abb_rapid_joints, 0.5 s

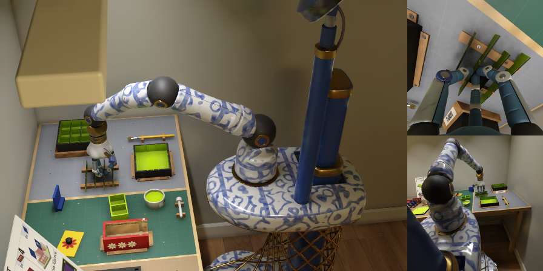R joints 0 57 -30 80 32 52 -39, 584 -172 29, 0 0 -100, 100 0 0, 5, tips 0 -12 147, 9 6 147, -7 5 148. Torso joints 536. Base. Camera 423 1366 1331, -11 -79 -60, -99 13 1
MoveAbsJ [-0.3,56.5,-30.1,79.9,31.9,52.3,-38.5], vmax, fine, tool0;
g_MoveTo 4.8;
Set_thumb [0.0,-12.2,146.6];
Set_index [9.0,5.9,147.0];
Set_middle [-6.7,4.8,147.7];
Set_torso [535.6];
Set_base [0.0,0.0,0.0];

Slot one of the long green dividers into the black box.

MoveAbsJ [-0.8,52.7,-31.2,80.9,30.2,55.1,-38.0], vmax, fine, tool0;
g_MoveTo 19.4;
Set_thumb [0.0,11.0,134.0];
Set_index [-17.3,-10.0,126.9];
Set_middle [17.6,-10.0,126.5];
Set_base [0.2,0.0,0.0];
